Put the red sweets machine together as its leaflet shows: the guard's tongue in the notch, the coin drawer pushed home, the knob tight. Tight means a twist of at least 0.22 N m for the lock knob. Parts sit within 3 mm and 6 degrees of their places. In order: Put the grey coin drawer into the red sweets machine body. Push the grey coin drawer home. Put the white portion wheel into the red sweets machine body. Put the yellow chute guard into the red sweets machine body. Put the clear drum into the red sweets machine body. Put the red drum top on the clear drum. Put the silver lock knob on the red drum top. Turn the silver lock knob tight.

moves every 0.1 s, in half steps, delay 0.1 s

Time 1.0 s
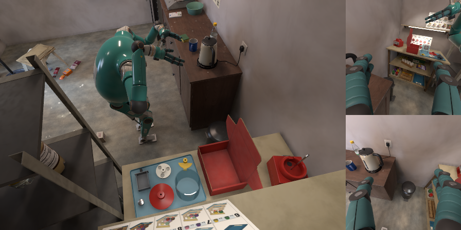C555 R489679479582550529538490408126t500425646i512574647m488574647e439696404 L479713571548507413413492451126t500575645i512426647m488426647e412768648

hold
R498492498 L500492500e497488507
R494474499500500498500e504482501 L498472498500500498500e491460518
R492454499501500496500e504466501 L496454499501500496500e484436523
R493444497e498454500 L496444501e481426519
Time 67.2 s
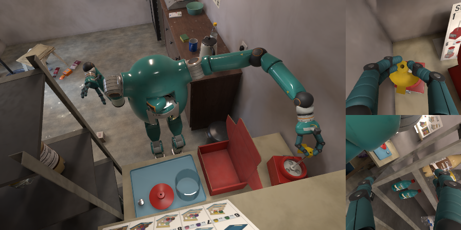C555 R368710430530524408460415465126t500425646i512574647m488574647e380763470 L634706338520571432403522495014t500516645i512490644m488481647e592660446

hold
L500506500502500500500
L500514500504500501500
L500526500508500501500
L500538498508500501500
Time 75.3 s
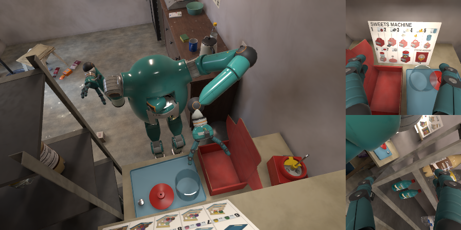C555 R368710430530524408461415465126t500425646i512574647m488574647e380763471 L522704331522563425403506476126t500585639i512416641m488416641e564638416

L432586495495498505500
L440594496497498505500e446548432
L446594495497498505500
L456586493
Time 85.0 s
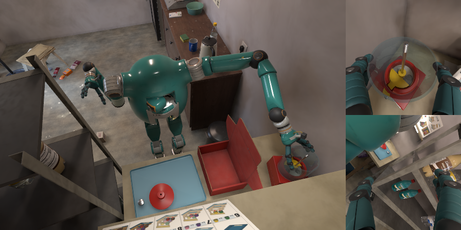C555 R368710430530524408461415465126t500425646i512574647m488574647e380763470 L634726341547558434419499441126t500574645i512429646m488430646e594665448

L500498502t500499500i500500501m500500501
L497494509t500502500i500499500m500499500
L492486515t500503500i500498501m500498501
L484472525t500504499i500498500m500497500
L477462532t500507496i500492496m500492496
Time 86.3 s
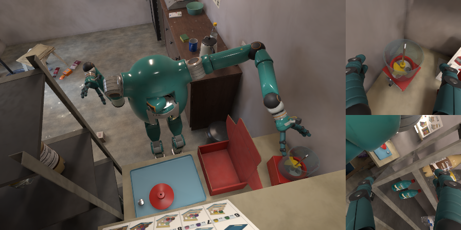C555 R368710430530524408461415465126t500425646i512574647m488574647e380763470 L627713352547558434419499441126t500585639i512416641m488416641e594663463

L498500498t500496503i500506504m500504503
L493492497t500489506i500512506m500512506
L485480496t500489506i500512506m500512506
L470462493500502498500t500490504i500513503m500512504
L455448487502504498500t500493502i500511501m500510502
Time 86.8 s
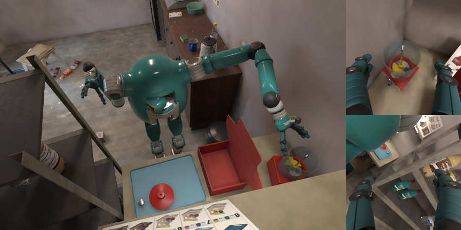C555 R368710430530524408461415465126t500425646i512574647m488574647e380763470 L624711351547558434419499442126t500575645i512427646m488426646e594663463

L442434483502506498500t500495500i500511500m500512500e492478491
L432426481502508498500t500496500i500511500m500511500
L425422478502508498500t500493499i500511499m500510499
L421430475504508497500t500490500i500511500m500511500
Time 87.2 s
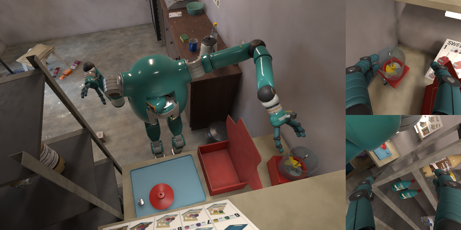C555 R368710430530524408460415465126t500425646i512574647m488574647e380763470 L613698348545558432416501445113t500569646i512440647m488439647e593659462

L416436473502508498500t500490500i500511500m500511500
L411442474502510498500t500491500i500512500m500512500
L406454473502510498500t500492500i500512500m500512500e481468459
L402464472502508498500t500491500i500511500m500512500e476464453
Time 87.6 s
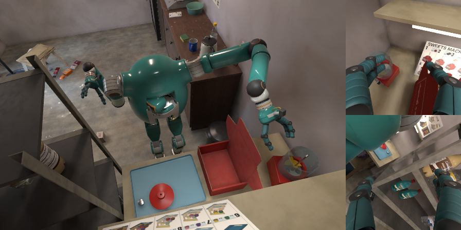C555 R368710430530524408461415465126t500425646i512574647m488574647e380763470 L595684342542558430413503451088t500558646i512453647m488452647e591654455

L398478472502508498500t500491500i500505500m500505500e473466448
L396490473503510495500t500490500i500504500m500505500e471468446
L394502475503510495500t500490500e469470446
L394514475502508498500t500490500e466474443
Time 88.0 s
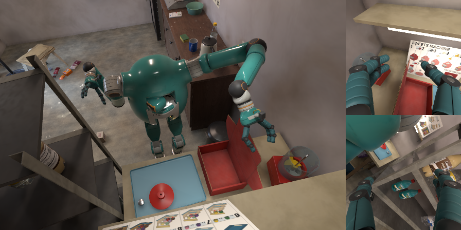C555 R368710430530524408460415465126t500425646i512574647m488574647e380763470 L571679335538558428410507457066t500545646i512463647m488462647e585646444

L397526477502508498500t500498500i500504500m500504500e463480439
L399534478502510498500t500489498i500511498m500511498e461484440
L401546480504510497500t500496499i500503499m500503499e459490436
L404548482503510495500t500499500i500497500m500497500e457492436
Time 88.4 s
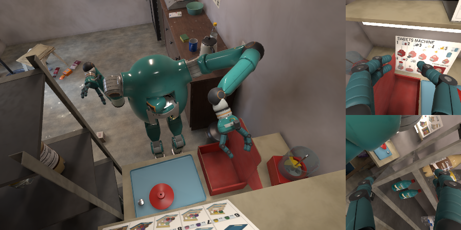C555 R368710430530524408461415465126t500425646i512574647m488574647e380763470 L551684331535559427408509462054t500538646i512467646m488467646e577641431

L408554483503510495500e455498435
Re500500502 L410558485502510498500e453504435
L411564487502508498500
L413564486502510498500
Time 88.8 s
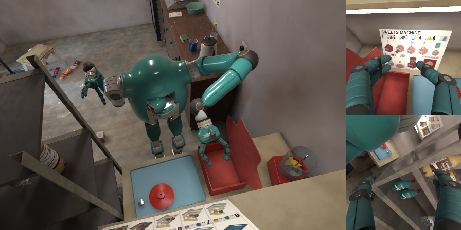C555 R368710430530524408461415465126t500425646i512574647m488574647e380763471 L529697326532559426405513470055t500537646i512465646m488465646e568641417

L415574488504510497500
L417572488502510498500
L419572489501510496500e437530442
L421576491502508498500e436534446
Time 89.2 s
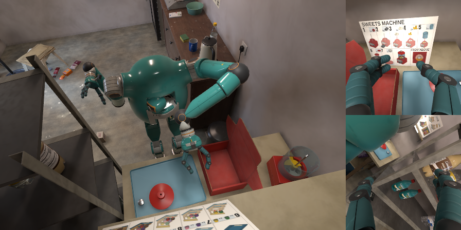C555 R368710430530524408461415465126t500425646i512574647m488574647e380763471 L510712324528560425404515477056t500537646i512465646m488464646e556646403

L421578491502508498500e435540448
L426584492502510498500e437550450
L426580492500510498500
L426578492500508498500
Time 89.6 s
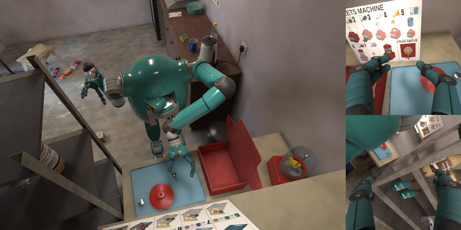C555 R368710430530524408461415465126t500425646i512574647m488574647e380763470 L496727322525560424403518482056t500537646i512465646m488464646e542655391

L426580492502506498500
L426580492
L426580492500502500500
L428578494
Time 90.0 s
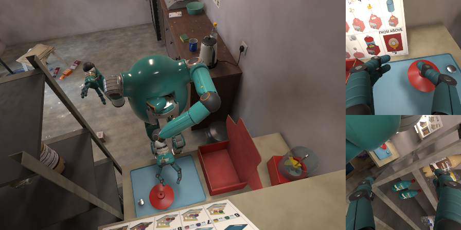C555 R368710430530524408460415465126t500425646i512574647m488574647e380763470 L480744320523560423403519486056t500537646i512465646m488464646e527668383

L434568493
L444554493
L459536495
L473522498
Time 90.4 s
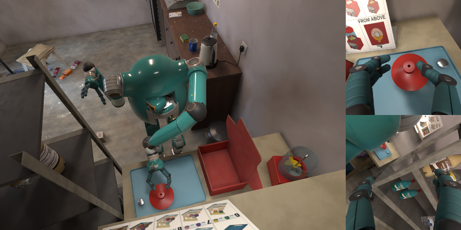C555 R368710430530524408460415465126t500425646i512574647m488574647e380763470 L464760318522560423403519487056t500537646i512465646m488464646e512682380

L488512500
L498504498500502500500
hold
L500498500
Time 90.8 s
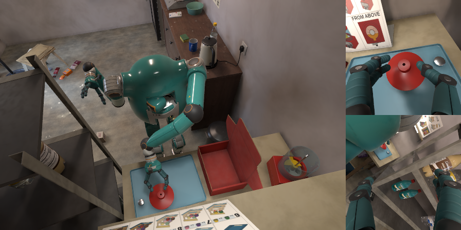C555 R368710430530524408461415465126t500425646i512574647m488574647e380763470 L462762318522560423403519487056t500537646i512465646m488464646e509685381

L500502500
L501510496
L503524491
L505538483
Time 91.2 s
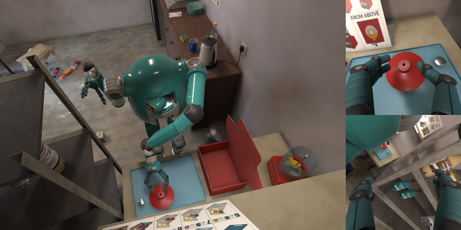C555 R368710430530524408461415465126t500425646i512574647m488574647e380763470 L462763317522560423403519488056t500537646i512465646m488464646e509686381

L507548479
L507544481
L504530487
L503514493
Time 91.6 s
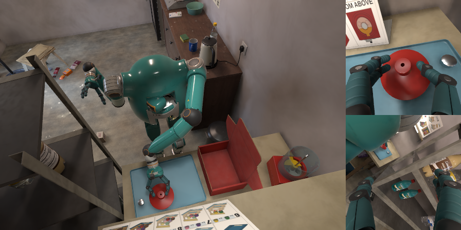C555 R368710430530524408461415465126t500425646i512574647m488574647e380763470 L463772314522560423403519487056t500537646i512465646m488464646e507693381

hold
hold
hold
L500500498500500502500t500491500i500508500m500508500
Lt500488500i500512500m500512500
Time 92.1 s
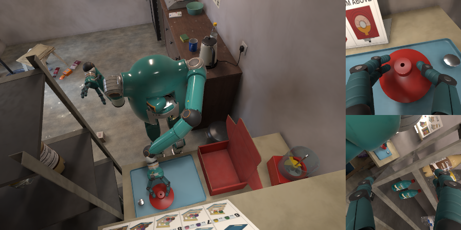C555 R368710430530524408461415465126t500425646i512574647m488574647e380763470 L463774313522560423403519488055t500537646i512465646m488464646e507695381

L500502498t500488500i500512500m500512500
Lt500489500i500511500m500512500
Lt500497499i500501500m500502500
Lt500491496i500504498m500508497
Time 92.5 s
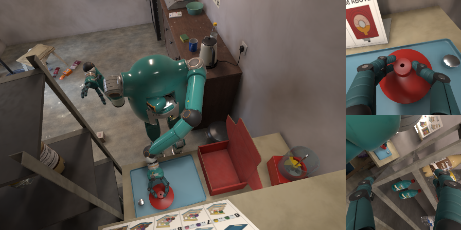C555 R368710430530524408461415465126t500425646i512574647m488574647e380763470 L463774312521560423402518488033t500525646i512478647m488474647e507695381

L500500500t500484493i500508496m500514495
Lt500483493i500509496m500515495
Lt500482494i500509498m500518495
L500490500t500484495m500520494
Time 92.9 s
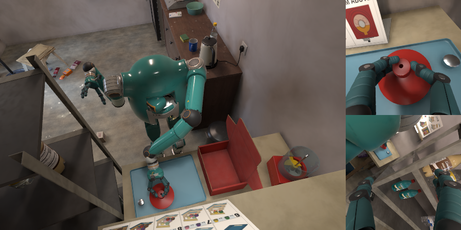C555 R368710430530524408461415465126t500425646i512574647m488574647e380763470 L463774312521560423402518488026t500522644i512485643m488472647e507695381

L502480502t500491498i500499501m500516496e500480498
L511464502500498500500t500497500i500494502m500513497
L521448507500496500500t500495499i500494502m500514497
L536432510500494500500t500492498i500498501
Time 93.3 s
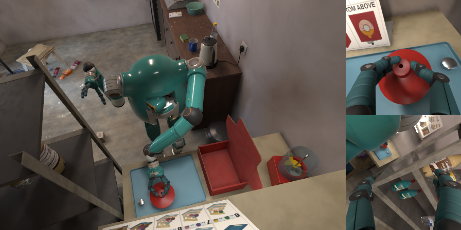C555 R368710430530524408460415465126t500425646i512574647m488574647e380763470 L465768313522560423403518487027t500523645i512485644m488473647e508691381

L551422514500492500500t500489496i500502500m500515496
L560414518500490500500t500486495i500504499m500516496
L564410520500488500500t500485494i500505498m500517495
L564408522500488500500t500484494i500505498m500519494
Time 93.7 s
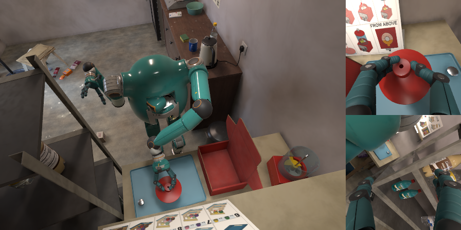C555 R368710430530524408461415465126t500425646i512574647m488574647e380763470 L476751316526560425404518481026t500522645i512486644m488473647e518677381

L565408524500488500500m500520494e554424521
L563408524500488500500t500483494i500503499m500522493
L563408524502488500500
L565408526502488498500
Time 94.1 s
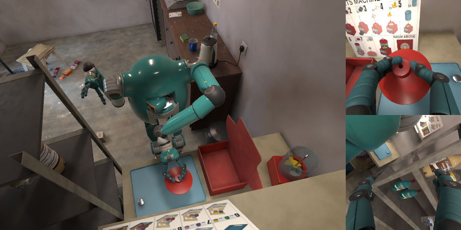C555 R368710430530524408461415465126t500425646i512574647m488574647e380763470 L490732322532560427405518473023t500521645i512490642m488473647e531661385

L565410528500488498500
L568412529500488500500
L568412529500488500500e551444552
L572416530500486498500e552448556
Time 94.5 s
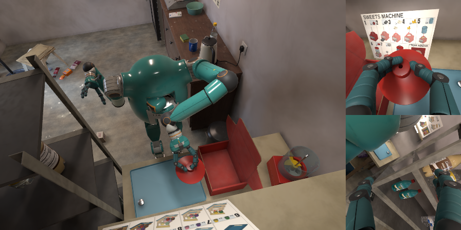C555 R368710430530524408461415465126t500425646i512574647m488574647e380763470 L504712328539560430408518465022t500521645i512491642m488472647e543649394

L572418530500486498500e550454558
L576422532500488500500
L579424535500488500500
L581430537500488500500
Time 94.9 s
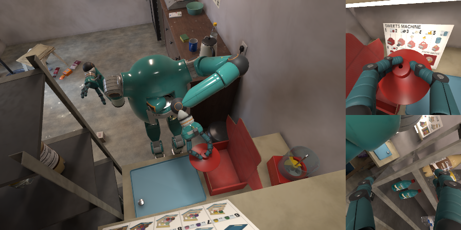C555 R368710430530524408461415465126t500425646i512574647m488574647e380763470 L521695335545560434412518457022t500521645i512491642m488472647e555639407

L584434539500486498500
L588440540500486498500
L592446539500488500500e550496571
L594456543502488500500e551500577
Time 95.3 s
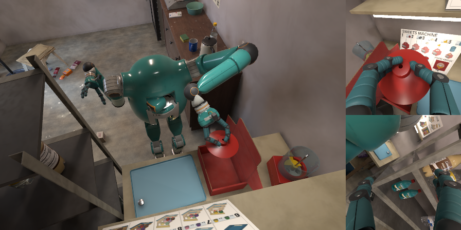C555 R368710430530524408461415465126t500425646i512574647m488574647e380763470 L537683342551559438416519449022t500521645i512491642m488472647e567636422

L597462545500488500500e549510573
L601478544502488500500e552526568
L603476546500488498500t500485495m500523493e547524575
L603494546500486500500
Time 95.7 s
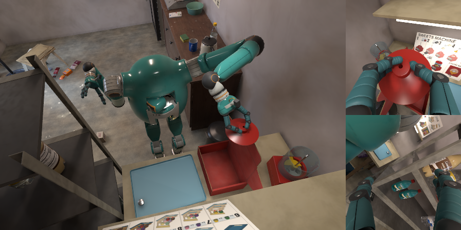C555 R368710430530524408460415465126t500425646i512574647m488574647e380763470 L560674353556560443421519442022t500521645i512491642m488472647e578638439

L603498546498486500500
L603510546500488500500
L603518544502488500500
L601526544502488500500
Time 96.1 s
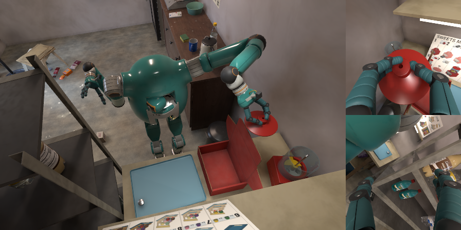C555 R368710430530524408461415465126t500425646i512574647m488574647e380763470 L583675363561560448426518435022t500521645i512491642m488472647e587647454

L598532542500488498500
L596540543500488498500
L596544543500490500500
L594546543500492500500
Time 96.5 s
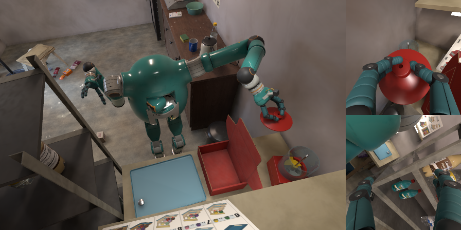C555 R368710430530524408461415465126t500425646i512574647m488574647e380763470 L604683373565560454432519429022t500521645i512491642m488472647e592657467

L590548542
L580546539
L566538533500498500500e499534545
L547526525
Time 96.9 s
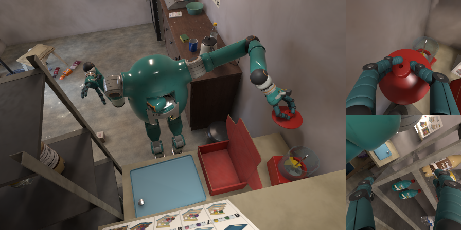C555 R368710430530524408461415465126t500425646i512574647m488574647e380763470 L622693382566560456434519427022t500521645i512491642m488472647e593665480

L529516515
L513508508
hold
hold
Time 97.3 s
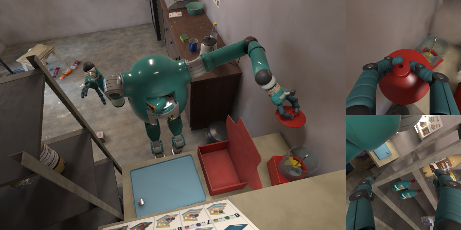C555 R368710430530524408461415465126t500425646i512574647m488574647e380763470 L628696385567560456435519427022t500521645i512491642m488472647e592669485

hold
hold
L502500477
L504500453
L506500440500502498500
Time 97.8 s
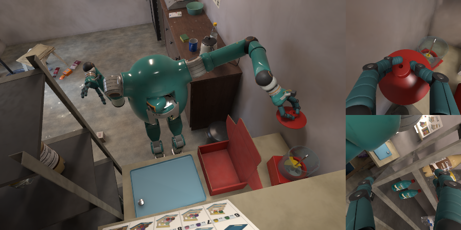C555 R368710430530524408461415465126t500425646i512574647m488574647e380763470 L628696382567560456435518427022t500521645i512491642m488472647e593668483

L505500444m500524492
L503498467
hold
hold
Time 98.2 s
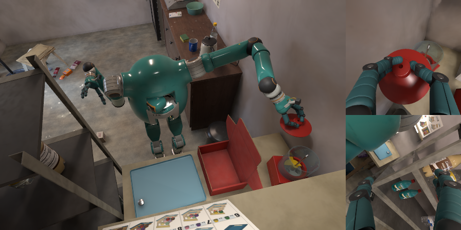C555 R368710430530524408461415465126t500425646i512574647m488574647e380763470 L630696372567560456434519427022t500521645i512491642m488473647e593663473

hold
L502500488
L503500471
L506502448502500500500
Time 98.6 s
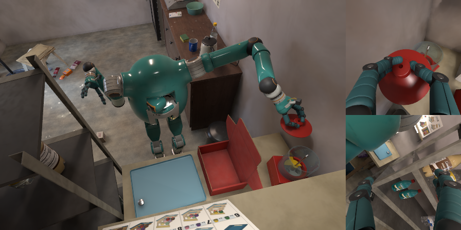C555 R368710430530524408461415465126t500425646i512574647m488574647e380763470 L630696371567560455434519427022t500521645i512491642m488473647e593663472

L508502430
L510504415502500500500e490472415
L511502411e482470408
L510504413502500498500
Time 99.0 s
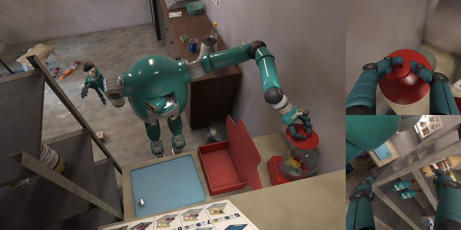C555 R368710430530524408461415465126t500425646i512574647m488574647e380763470 L632697355567560456434520427022t500521645i512491642m488473647e593658458

L509506419
L509510436
L507514454
L504518477
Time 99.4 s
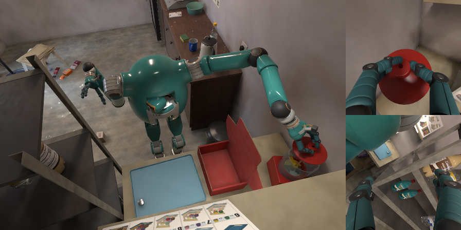C555 R368710430530524408461415465126t500425646i512574647m488574647e380763470 L635699339567560457435521427022t500521645i512491642m488473647e588655440

L501520492
L500516500
L500510500
hold
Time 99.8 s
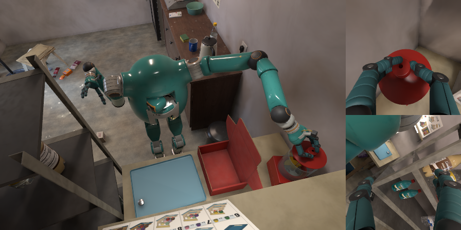C555 R368710430530524408461415465126t500425646i512574647m488574647e380763470 L635703337567560457435521427022t500521645i512491642m488473647e588656436

hold
hold
L498514502
L498530500
L500546500
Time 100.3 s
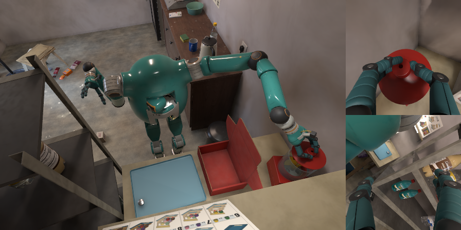C555 R368710430530524408461415465126t500425646i512574647m488574647e380763470 L635706337567560457435521427022t500521645i512491642m488473647e588657436

L500546500
L498534500
L498516500
hold
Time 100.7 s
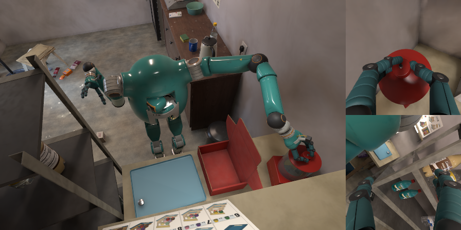C555 R368710430530524408461415465126t500425646i512574647m488574647e380763470 L635714337567560457435521427022t500521645i512491642m488473647e589660435

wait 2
Lt500492498m500513497
L498496500t500499500m500501500
L494492503t500501500i500498500m500499500
L487484508t500502500i500497501m500497500
